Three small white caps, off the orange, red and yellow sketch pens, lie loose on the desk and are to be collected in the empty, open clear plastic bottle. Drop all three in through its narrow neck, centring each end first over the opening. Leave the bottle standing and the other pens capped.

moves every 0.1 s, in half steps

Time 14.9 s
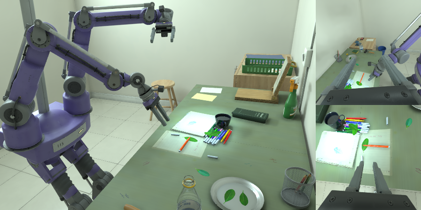C523 R499631504550587493461515409027e386521485 L498539529488536407401500512080e404513563

R507542562472474505500
R506536538479480504500
R507528519487488504500
R504516507494494503500
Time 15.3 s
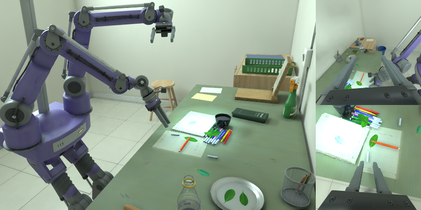C523 R501638512549586487473500404027e393527491 L498539529488536407401500512080e404513563

R501506501
hold
R500500500500500500500
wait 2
R506508497
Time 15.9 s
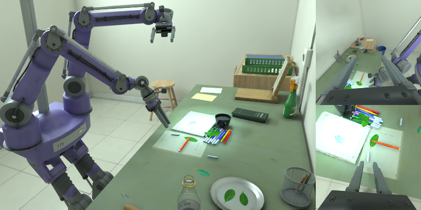C523 R501639512549586486473500404027e393527492 L498539529488536407401500512080e404513563

R513518496
R521530496
R526540495
R520540495
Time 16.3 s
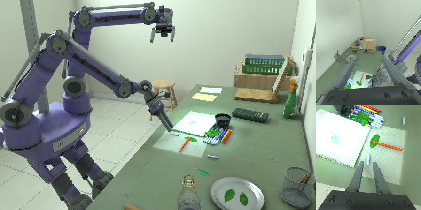C523 R505645511549586486473500404027e399532493 L498539529489536407401500512080e404513563

R516532496
R509522497
R504514499
R501506499
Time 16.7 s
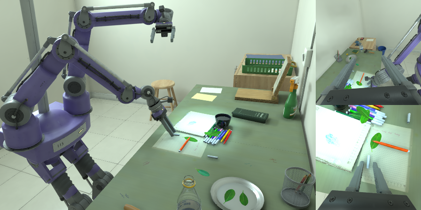C523 R507650510549586486473500404027e402536493 L498539529489536407401500512080e404513563

hold
R500500500501502501472
hold
R500500500500500500500
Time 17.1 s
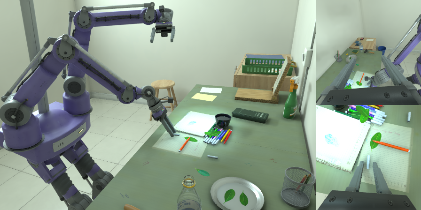C523 R507651510548587487472500404027e402536493 L498539529488536407401500512080e404513563

hold
hold
hold
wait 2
R500488497504504499500
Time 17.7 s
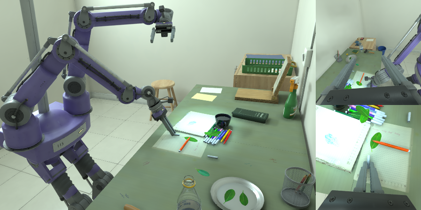C523 R507651510548587487473500404008e402536493 L498539529488536407401500512080e404513563

R500472494509510497500
R498454477518518496500
R497438459527526494500
R495434442533530494500
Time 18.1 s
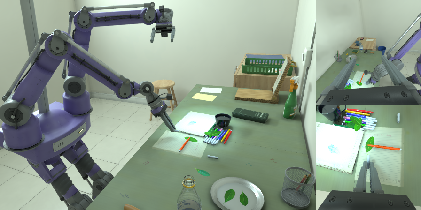C523 R507641505549587492460514409008e397530489 L498539529488535407401500512080e404513563

R494440429537530495500
R494446423537532498500
R494450421537532501500
R494452418537532504500
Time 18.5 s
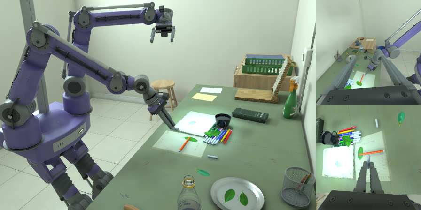C523 R506628489549587504440537429008e387523480 L498539529488535407401500512080e404513563

R493456413535532505500
R493458411534534507500
R493460411534534507500
R494462409532534508500
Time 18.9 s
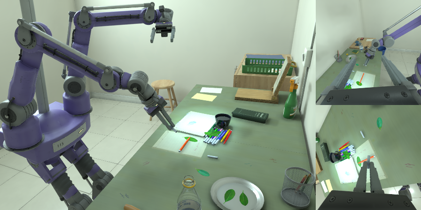C523 R504619469548587515423549459008e383520473 L498539529488535407401500512080e404513563

R494462406529536511500
R496464405528538509500
R496466405528538506500
R496466405531538504500
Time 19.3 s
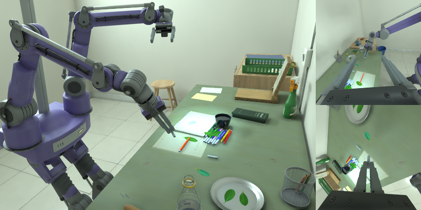C523 R503610448547586522413549494008e382521467 L498539529488535407401500512080e404513563

R498466405531538501500
R500466404530538499500
R501468402531538498500
R501468402533538497500
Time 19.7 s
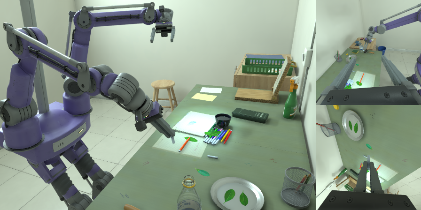C523 R503603426554580527417546531008e383524460 L498539529489535407401500512080e404513563

R501468402534538495500
R504470403536538494500
R506470401536538494500
R507472400536538494500
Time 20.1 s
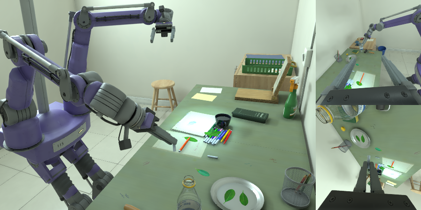C523 R504596404565570530432535565008e385529450 L498539529489535407401500512080e404513563

R510472400536536491500
R513474400536536491500
R514476401537536493500
R520480410534534492500
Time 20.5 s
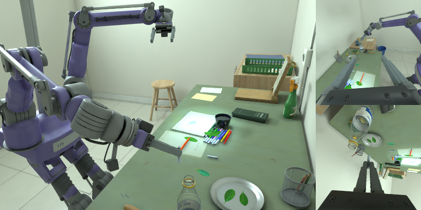C523 R507590382576558529455515588008e388538439 L498539529489535407401500512080e404513563

R523486423530528494500
R521494447520520495500
R518498469511514497500
R510498488
